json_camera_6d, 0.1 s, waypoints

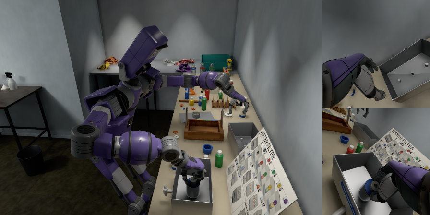R 128 297 928, 4 90 43, 93 -19 30, 33, tips 15 23 124, 24 71 125, 6 71 126, -10 41 66. L 461 25 1361, 4 90 43, -100 2 6, 64, tips 15 -7 124, 24 -86 125, 6 -86 125, -10 -40 66. Base. Camera 818, -4 -90 -43
{"right": {"position": [0.128, 0.297, 0.928], "rotation": [-0.354, -0.387, 0.851, 0.934, -0.187, 0.303], "gripper": 0.033, "thumb": [0.015, 0.023, 0.124], "index": [0.024, 0.071, 0.125], "middle": [0.006, 0.071, 0.126], "ring": [-0.010, 0.041, 0.066]}, "left": {"position": [0.461, 0.025, 1.361], "rotation": [-0.045, 0.430, -0.902, -0.998, 0.018, 0.058], "gripper": 0.064, "thumb": [0.015, -0.007, 0.124], "index": [0.024, -0.086, 0.125], "middle": [0.006, -0.086, 0.125], "ring": [-0.010, -0.040, 0.066]}, "base": [0.000, 0.000, 0.000]}

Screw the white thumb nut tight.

{"right": {"position": [0.129, 0.296, 0.928], "rotation": [-0.667, -0.292, 0.686, 0.744, -0.319, 0.588], "gripper": 0.032, "thumb": [0.015, 0.023, 0.124], "index": [0.024, 0.071, 0.125], "middle": [0.006, 0.071, 0.126], "ring": [-0.010, 0.040, 0.065]}, "left": {"position": [0.461, 0.024, 1.360], "rotation": [-0.045, 0.429, -0.902, -0.998, 0.019, 0.059], "gripper": 0.064, "thumb": [0.015, -0.007, 0.124], "index": [0.024, -0.086, 0.125], "middle": [0.006, -0.086, 0.125], "ring": [-0.010, -0.041, 0.065]}, "base": [0.000, 0.000, 0.000]}
